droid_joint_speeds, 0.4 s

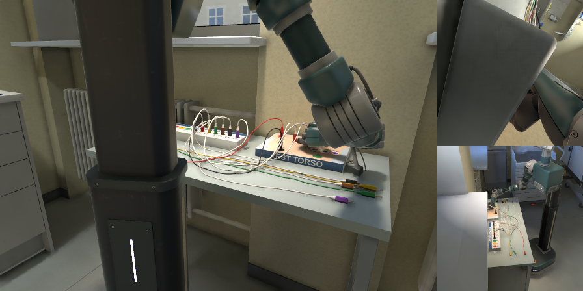R joints -12 32 22 70 -64 72 -4, 443 -389 52, 95 11 -28, -12 99 -1, 0, tips 16 36 106, 19 57 109, 7 45 63, -10 43 56, -22 42 51. Torso joints 773. Base. Camera -494 -178 338, 94 10 -32, 11 -99 1

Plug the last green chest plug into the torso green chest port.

[-0.01, 0.00, -0.01, -0.02, 0.00, 0.00, -0.03, 0.96, -0.011, -0.055, 0.030, -0.010, 0.053, 0.038, 0.000, 0.000, 0.000, 0.000, 0.000, 0.000, 0.000, 0.000, 0.000, 0.000, 0.000, 0.000, 0.000]
